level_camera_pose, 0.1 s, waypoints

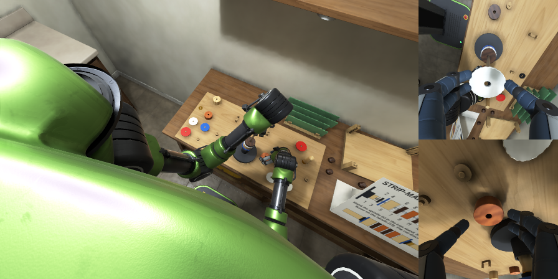R 335 851 272, -18 95 26, -81 0 -58, 62, tips 0 -40 145, 12 39 147, -12 39 147. L 212 574 318, 8 100 -2, 26 0 97, 51, tips 0 34 145, 12 -33 146, -12 -34 147. Base. Camera 911, 0 91 40, 100 0 0
R584713318482595526419500442062t500500500i500500500m500500500 L553644329508600498526500597051t500500500i500500500m500500500 B500500500

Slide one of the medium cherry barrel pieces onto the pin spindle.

R583717318482595526419500442062i500501500 L553645330508600498526500597037t500492499i500507499m500508499
